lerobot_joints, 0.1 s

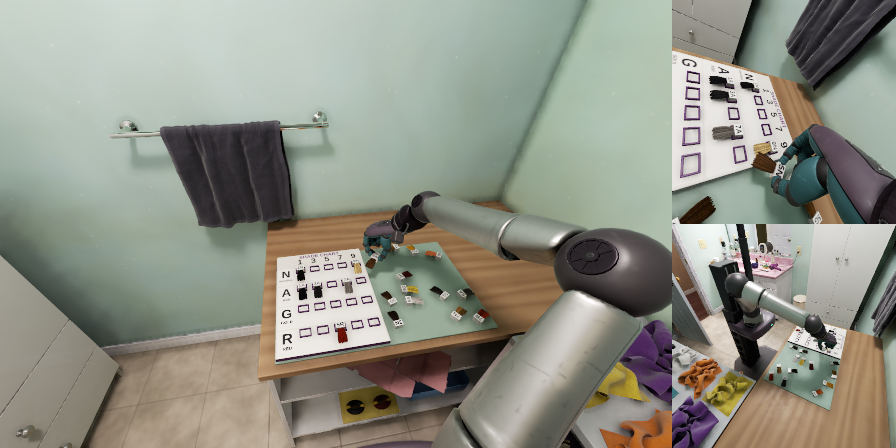R joints 51 42 57 89 -4 44 -57, 587 -14 87, 0 -1 -100, 63 78 -1, 9, tips 15 29 124, 15 62 125, 6 45 63, -10 42 56, -22 41 51. Torso joints 520. Base. Camera 28 146 639, 79 -6 -61, -7 -100 0
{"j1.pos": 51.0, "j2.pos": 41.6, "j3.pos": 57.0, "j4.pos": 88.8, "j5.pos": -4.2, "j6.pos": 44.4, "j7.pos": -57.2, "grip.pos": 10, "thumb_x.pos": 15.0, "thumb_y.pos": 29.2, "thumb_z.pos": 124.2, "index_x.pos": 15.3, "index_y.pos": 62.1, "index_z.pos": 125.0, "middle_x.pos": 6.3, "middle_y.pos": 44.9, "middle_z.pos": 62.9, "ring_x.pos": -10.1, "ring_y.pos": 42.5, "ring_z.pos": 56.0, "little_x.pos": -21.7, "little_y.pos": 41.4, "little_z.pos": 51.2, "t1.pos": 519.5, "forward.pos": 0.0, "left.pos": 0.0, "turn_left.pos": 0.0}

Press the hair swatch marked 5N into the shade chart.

{"j1.pos": 39.2, "j2.pos": 51.1, "j3.pos": 60.7, "j4.pos": 77.5, "j5.pos": -8.7, "j6.pos": 58.2, "j7.pos": -69.7, "grip.pos": 0, "thumb_x.pos": 16.2, "thumb_y.pos": 44.1, "thumb_z.pos": 120.1, "index_x.pos": 17.5, "index_y.pos": 47.5, "index_z.pos": 120.2, "middle_x.pos": 6.0, "middle_y.pos": 45.2, "middle_z.pos": 63.0, "ring_x.pos": -10.1, "ring_y.pos": 43.1, "ring_z.pos": 55.6, "little_x.pos": -21.1, "little_y.pos": 40.7, "little_z.pos": 51.3, "t1.pos": 519.5, "forward.pos": 0.0, "left.pos": 0.0, "turn_left.pos": 0.0}
